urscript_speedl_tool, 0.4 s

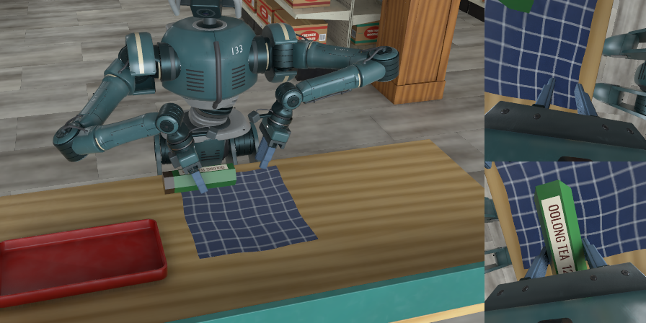R -101 873 1339, 33 94 9, 25 0 -97, 60. L 67 890 1479, -33 94 -8, -23 0 97, 38. Base. Camera 944, 1 52 86, 100 -1 0

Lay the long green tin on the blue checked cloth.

speedl(in_tool([0.188, 0.053, 0.080, -0.04, -0.01, 0.06]), a=5) # right
rq_move(162) # right
speedl(in_tool([0.000, 0.000, 0.000, 0.00, 0.00, 0.00]), a=5) # left
rq_move(166) # left
set_base([0.000, 0.000, 0.000])
